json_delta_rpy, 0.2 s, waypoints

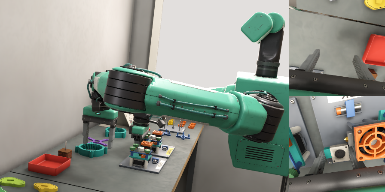R 506 -138 19, 0 -1 -100, -1 100 -1, 53. L 578 162 129, 1 0 -100, 100 0 1, 80. Base. Camera 155 1282 493, 24 -96 -15, -96 -25 10

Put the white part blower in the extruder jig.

{"right": {"position": {"x": 0.0, "y": 0.0, "z": 15.0}, "rotation": {"roll": -0.1, "pitch": 0.0, "yaw": 0.0}, "grip": 0.53}, "left": {"position": {"x": 0.1, "y": -0.4, "z": -0.2}, "rotation": {"roll": -0.2, "pitch": 0.3, "yaw": -0.5}}, "base": {"forward": 0.3, "left": 0.0, "turn_left": 0.0}}
